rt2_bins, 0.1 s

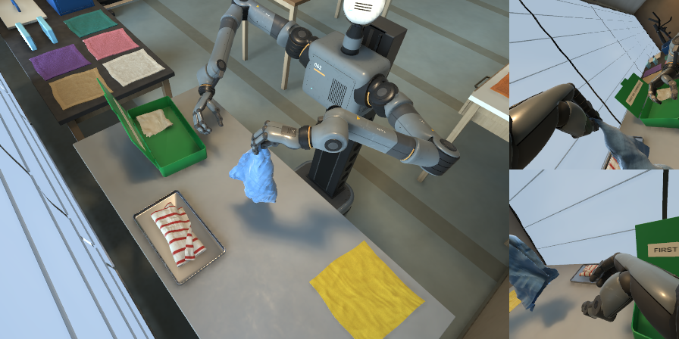R 567 -166 226, 0 82 -57, 99 6 9, 40, tips 17 19 124, 26 75 124, 6 75 124, -15 75 121. L 598 128 402, 36 -44 -82, -53 63 -57, 0, tips 12 -43 123, 23 -46 123, 6 -52 126, -13 -48 121. Base. Camera 1023 589 1106, -40 -45 -80, -77 64 3

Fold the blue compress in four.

0 128 128 128 128 128 128 148 128 128 128 128 128 128 128 128 128 128 128 128 127 127 128 128 128 128 255 128 128 128 128 128 128 128 128 128 128 128 128 128 128 128
